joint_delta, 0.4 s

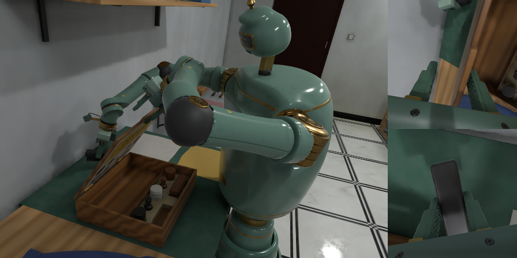R joints 97 42 -113 82 -118 65 33, 601 -284 67, 27 -1 -96, -8 -100 -1, 33. L joints 113 18 -83 122 98 -98 18, 437 -46 347, 57 -34 -75, -65 38 -66, 44. Torso joints 304. Base. Camera 474 758 688, -22 -88 -43, -97 20 10

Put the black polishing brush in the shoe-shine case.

R519506501513505521491490 L500500500500499500500499 B500500500
